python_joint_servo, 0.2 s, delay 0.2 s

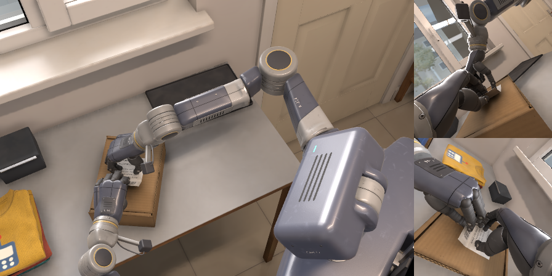R joints 28 93 -96 86 74 -52 34, 570 -31 88, 0 0 -100, 85 52 0, 30, tips 15 24 124, 24 70 125, 6 69 125, -10 40 66, -22 39 60. L joints 46 35 -66 93 92 -39 -56, 545 6 95, 39 -62 -68, -35 58 -73, 0, tips 15 -41 124, 21 -52 125, 4 -53 124, -12 -50 121, -28 -51 109. Torso joints 467. Base. Camera 42 340 1142, 33 -46 -83, -81 -58 0
right.servo_j([0.485, 1.626, -1.668, 1.500, 1.283, -0.911, 0.597])
right.gripper.move(0.030)
right.move_thumb(0.015, 0.024, 0.124)
right.move_index(0.024, 0.070, 0.125)
right.move_middle(0.006, 0.069, 0.125)
right.move_ring(-0.010, 0.040, 0.066)
right.move_little(-0.022, 0.039, 0.060)
left.servo_j([0.795, 0.614, -1.150, 1.615, 1.601, -0.675, -0.985])
left.gripper.move(0.000)
left.move_thumb(0.015, -0.041, 0.124)
left.move_index(0.021, -0.052, 0.125)
left.move_middle(0.004, -0.053, 0.124)
left.move_ring(-0.012, -0.050, 0.121)
left.move_little(-0.028, -0.051, 0.109)
torso.move(0.467)
base.move(0.000, 0.000, 0.000)

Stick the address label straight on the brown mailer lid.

right.servo_j([0.484, 1.610, -1.678, 1.497, 1.267, -0.901, 0.601])
right.move_index(0.023, 0.069, 0.126)
right.move_little(-0.021, 0.039, 0.060)
left.move_thumb(0.017, -0.050, 0.120)
left.move_index(0.020, -0.044, 0.121)
left.move_middle(0.004, -0.050, 0.123)
left.move_ring(-0.012, -0.049, 0.121)
